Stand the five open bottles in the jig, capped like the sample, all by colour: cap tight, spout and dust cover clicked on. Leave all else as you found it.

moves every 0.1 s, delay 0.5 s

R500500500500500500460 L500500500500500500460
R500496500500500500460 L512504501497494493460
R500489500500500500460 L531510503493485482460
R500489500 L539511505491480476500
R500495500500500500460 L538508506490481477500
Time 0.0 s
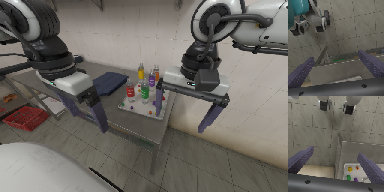C539 R529569300500600500411500545128e590506256 L455568299500600500411500545128e382505282 E527540

R500499500500500500460 L536505507490482479460
R500500500500500500460 L538503509489481479478
L542500511487480477500e511583517
L544498514484478476500
L547495518480474474500
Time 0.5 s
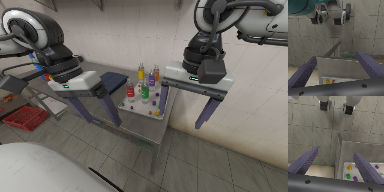C539 R529566300500600500411500545091e590504256 L468572300527596492407528523102e379516286 E527540

L549493522477473472500
L546494525475473473500e517558484
L543495526474474474500e520553482
L538499525473475477500e519544481
L532505524472476479500e518537480
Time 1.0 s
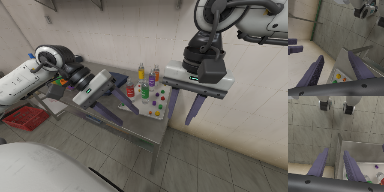C539 R529566300500600500411500545044e590504256 L490573307567573489427564477070e380555293 E527540

R500500500 L527512522473478482500e518535477
L521518520475479485500e521534474
L515523517477481488500e523533470
L509527515479482491500e524531465
L502530514481483493500
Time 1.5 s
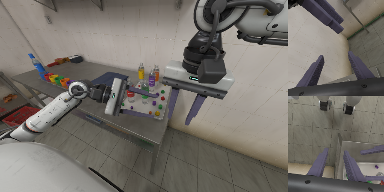C539 R529566300500600500411500545044e590504256 L513571320595531504484559421070e390583285 E527540

L497531512484484495500
L491530512488485497500
L488526511491487498500
L491515507494492499500
L497505502
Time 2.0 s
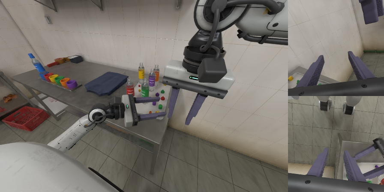C539 R529565300500600500411500545044e590504256 L522583330594515530528518406070e402602270 E527540

hold
hold
L500499500
hold
hold
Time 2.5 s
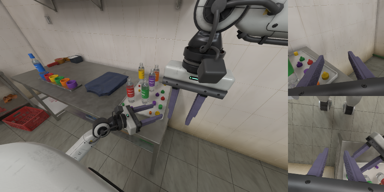C539 R529566300500600500411500545044e590504256 L518595335587517547548499412070e410609252 E527540

L500499500
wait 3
B500500502
B500500507
B500500514
B500500522
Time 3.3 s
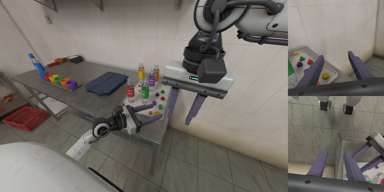C539 R529566300500600500411500545044e590504256 L518595335587517547548500412070e411609252 E527540

B500500529
R499500500 B500500537
L499500501 B500500544
B500500550
B500500555
L500500500500499500500 B500500561
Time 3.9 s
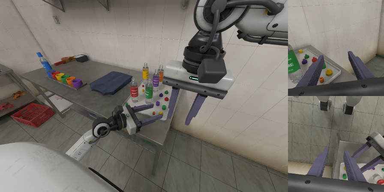C539 R529566300500600500411500545044e590504255 L518595335587517547548500412070e411609253 E527540

B500500566
B500500571
R499500501 B500500574
B500500577
L499500500 B500500580
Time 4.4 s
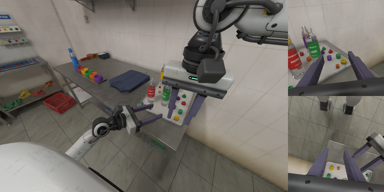C539 R529566300500600500411500545044e590504254 L517595335587517547548500412070e411609254 E527540

B500500582
B500500583
B500500583
B500500583
B500500582
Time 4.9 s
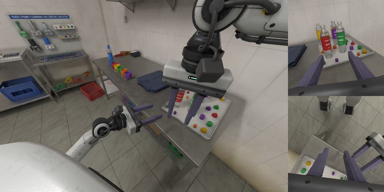C539 R528566300500600500411500545044e590504253 L517595335586517548548500412070e412609254 E527540

B500500581
B500500578
B500500575
B500500571
B500500567
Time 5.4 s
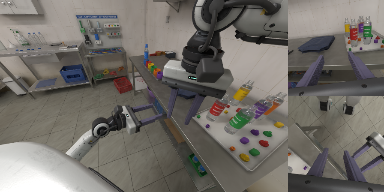C539 R528566300500600500411500545044e590504253 L517595335586517548548500412070e412609254 E527540

L501500500 B500500562
B500500557
R501500499 B500500551
B500500544
B500500537
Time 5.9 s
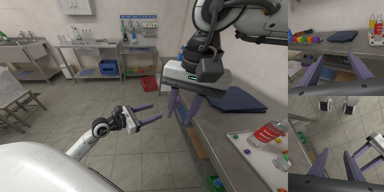C539 R528566300500600500411500545044e590504253 L517595335586517548548500412070e412609254 E527540

L501500500 B500500531
B500500524
B500500516
R501500500 L501500499 B500500508
B503500501
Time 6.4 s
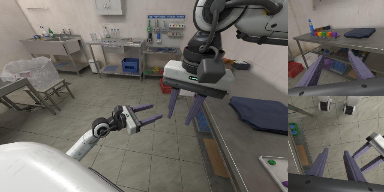C539 R529566300500600500411500545044e590504256 L517595335586517548548500412070e411609252 E527540

B513500497
B528500493
B542500490
B552499488
L501500501500501500500 B558499487
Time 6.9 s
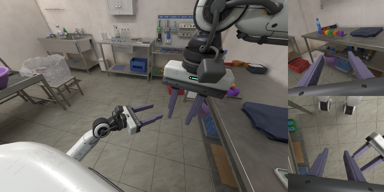C539 R529565300500600500411500545044e590504256 L518595335586517548548500413070e411610251 E527540

B560499486
B558500486
B553500488
B545499490
B533499492
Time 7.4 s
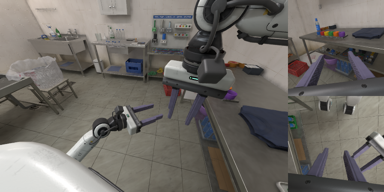C539 R529566300500600501411500545044e588504253 L518595335586517548548500412070e410610248 E527540

B519500495
B506500497
L498499499 B501500493
B503500484
B508500474
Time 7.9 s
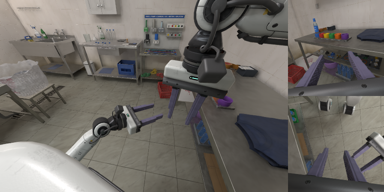C540 R529566300500600500411500545044e589504254 L518595335587517547548500412070e410609250 E527540

L502501501 B512500465
R501500500 B515500456
B518499448
R501500500 B520499440
B521499434
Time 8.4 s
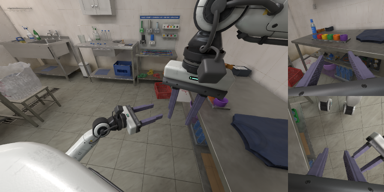C539 R529565300500600500411500545044e589504257 L518594335587517547548500412070e410609251 E527539

B523498429
B524498425
L501500500 B525498422
B525498420
B526498420
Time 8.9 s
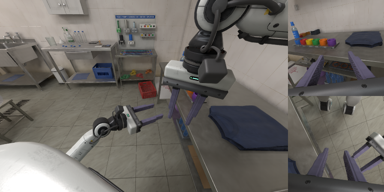C539 R529565300500600500411500545044e588504257 L518595335587517547548500412070e410609249 E527540

B526498420
B525498422
B524498424
B522499428
B521499434
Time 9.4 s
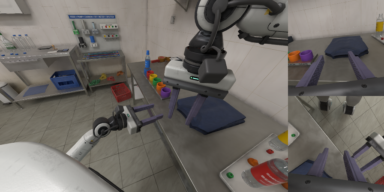C539 R529566300500600500411500545044e588504257 L518594335587517547548500412070e410609248 E527540

B519499440
B517499447
B515499454
B512500463
L499500500 B509500472
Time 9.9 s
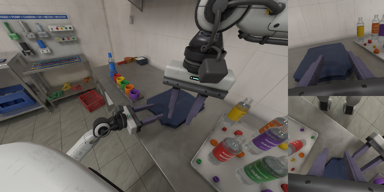C539 R529566300500600500411500545044e588504257 L518595335587517547548500412070e410610249 E527540

B506500482
B503500491
R499500500 L499500500
hold
hold
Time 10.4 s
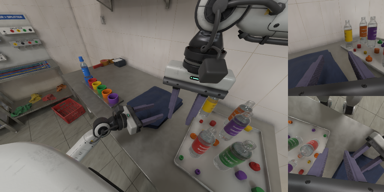C539 R529566300500600500411500545044e589504256 L518595335587517547548500412070e411609251 E527540

hold
hold
E489500
E469501
E450502
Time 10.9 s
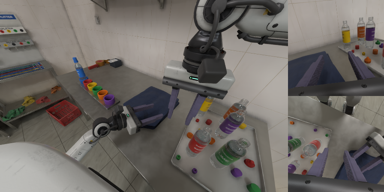C539 R529566300500600500411500545044e590504256 L518595335587517547548500412070e411609252 E527540

E447503
E462502
hold
hold
hold
hold
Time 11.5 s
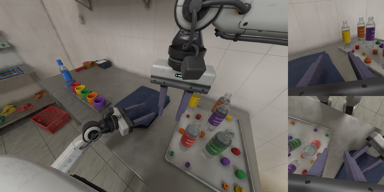C540 R519565303500600500406500533044e585504267 L503594336580517558559500419070e409609240 E519540

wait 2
R509501501
R521503503500501500500
R534505504500504500500
R542506505500506500500
R546508506500506500500
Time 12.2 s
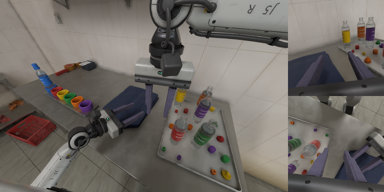C540 R512565304500600500403500524044e581504276 L493594336573517566567500426070e408609231 E514540

R544511505499506500500
R531514504499504499500e521507489
R517514502500502499500
R507509501
hold
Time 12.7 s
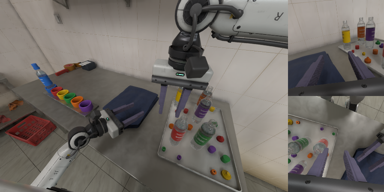C540 R525567306500600501404499528044e592507272 L493594336573517566567500426070e408609231 E514540

hold
hold
R500506500
R500513500
R500516500
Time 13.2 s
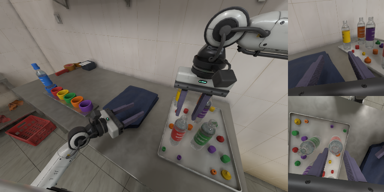C540 R539573308500600500406500534044e603511267 L493594336573517566567500426070e408609231 E514540

R500514500
R499509500
hold
hold
R500500500500500500478
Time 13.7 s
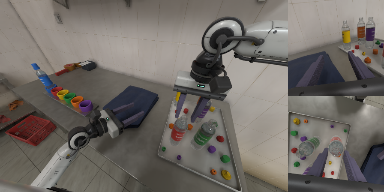C540 R539577308500600500406500534044e603512268 L493594336573517566567500426070e408609231 E514540

hold
hold
hold
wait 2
R500500500500500500495
hold
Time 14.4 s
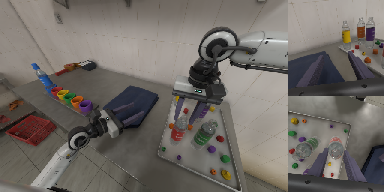C540 R539580308500600500406500534044e603514268 L493594336573517566567500426070e408609231 E514540

hold
R499486500
R495474501 L500499499500501500500
R477471503500497500500 L499490496502504498500
R462476504500495500500 L499483492504508496500
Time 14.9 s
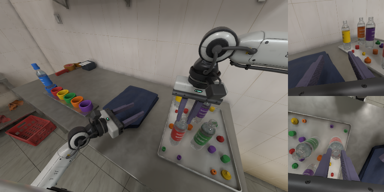C540 R539580308500600500406500534026e603514268 L493594336573517566567500426070e408609231 E514540

R463485504501495500500e470488513 L499488489504512494500
R473494502501497500500e479493508 L499496488503514494500e465476512
R480499502500498501500e483497507 L499500489503513494500e486490504
R481500502500497500500 L499500489504513493500e508506498
R480499502500497500500 L498499488504514493500e518513497
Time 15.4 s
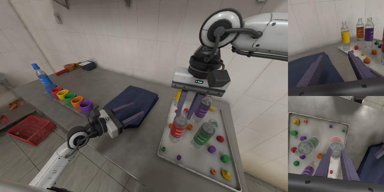C540 R535572308500600499406500533026e599510270 L493592335575515564565500424070e405608232 E514540

R474499502501497500500 L498501484503519494500
R461502504501495501500 L498508475502530496500
R455510505500494500500 L499514468501532498500
R465524504500496500500 L508519466500520499500
R482530502500498500500 L521521470499508504500
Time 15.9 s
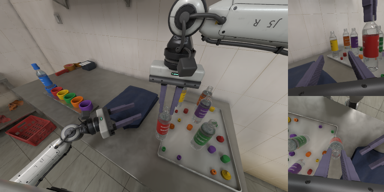C540 R520569310500600499404500526026e586507275 L492590329589503545545499411070e394601235 E514540

R495524500500499501500 L532516482499502513500
R499514500 L532509496500500517500
R500505500 L527504501500500513500
L520501501500500508500
L511500501
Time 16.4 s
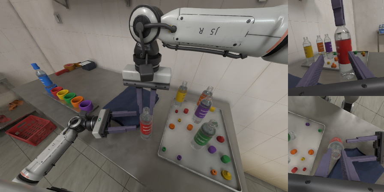C540 R502574311501600500402501519026e570510281 L493595316600495504504500400070e399604243 E514540

hold
hold
hold
hold
hold
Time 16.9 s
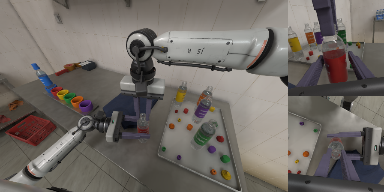C540 R500581312500600500402500518026e569513283 L508600312599516502502500400070e397602251 E514540

L500501499
hold
hold
hold
R500501500500500499517 L500500500500500501496
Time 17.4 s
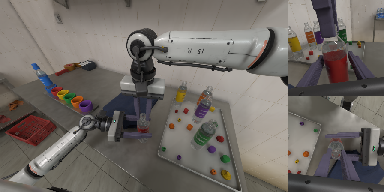C540 R500581312500600500402500518026e569513283 L508600312599517502502500400070e397602252 E514540

hold
hold
R501501500
L500500500500500500496
R500500500500500500500
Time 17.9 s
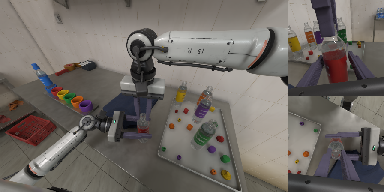C540 R500581312500600500402500518026e569513283 L508601312599517502502500400070e397602252 E514540

L500500500500500500496
hold
L500500500500500500496
hold
L500500500500500500496
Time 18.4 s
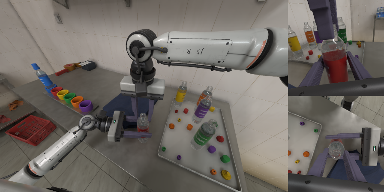C540 R500582312500600500402500518043e569513283 L508600312598517502502500400062e397602252 E514540

hold
R501495500
R502483501
R511474504500502500500
R529474510500507500500e519487491
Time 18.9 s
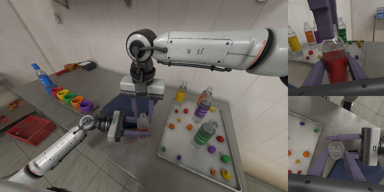C540 R500582312500600500402500518043e569513283 L508600312598517502502500400052e397602252 E514540

R545482515500512500500e531491489
R554496518500517500500e537499489
R557508518500521500500e538505489
R557514518500524500500e535508489
R557515516500526500500e533507487
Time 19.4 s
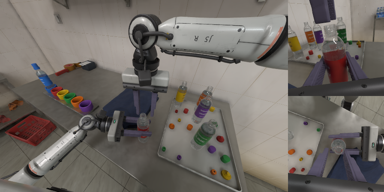C540 R504574313500600500402500520043e570511282 L508600312598517502502500400051e397602252 E514540

R557515511500527499500
R558515505500527499500
R558515500500528500500
R558515494500528500500
R557515488500527499500
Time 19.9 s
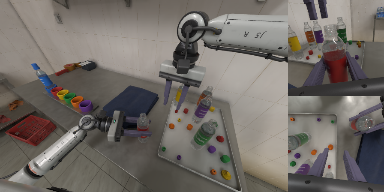C540 R533575323500600500416500555043e589510275 L508600312598518502502500400051e397601252 E514540

R556515484500525499500
R555516481500524500500e530507466
R553520480499523500500
R549528482499520500500
R542539485500516499500
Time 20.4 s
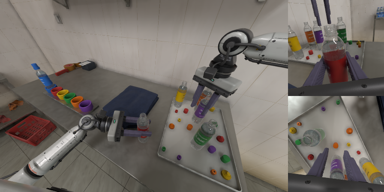C540 R565583323500600500455500589043e608515265 L508600312598518502502500400051e397601252 E514540

R530549489500508499500
R519550493
R509542497500500500500e502512500
R503529499e500506502
R500514500e500503501
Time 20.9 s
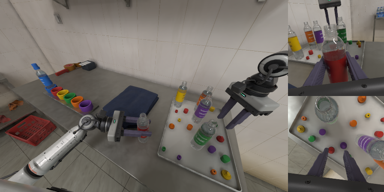C540 R593596313499600500496500600043e624521247 L508600312598518502502500400051e397601252 E514540

Re500503501
hold
hold
R500507501
R501516501
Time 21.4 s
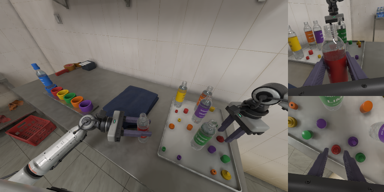C540 R600617310500600500500500600043e628530243 L508600312598518502502500400051e397602252 E514540

R501520500
R500518500
R500511500
hold
R500500500
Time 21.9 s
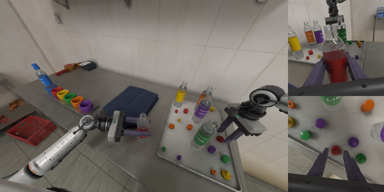C540 R600620311500600500500500600043e628531244 L508601312598518502502500400051e397602252 E514540

R500500500500500500481
hold
hold
hold
hold
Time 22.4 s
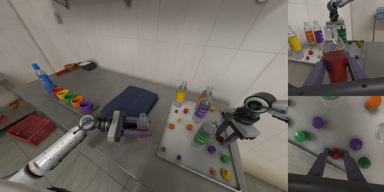C540 R600626311500600500500500600043e628534245 L508601312598518502502500400051e397602252 E514540

hold
hold
R500499500500500500490
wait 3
R500488501
R498474501500499500500
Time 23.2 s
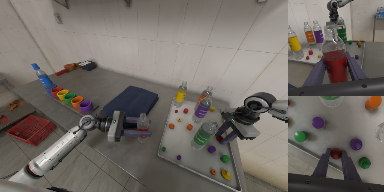C540 R600626311500600500500500600030e628534245 L508601312598518502502500400051e397602252 E514540

R491460503500491500500
R482453506500483500500e495479504
R471455510500477499500
R463461513499474499500
R457468515499472500500
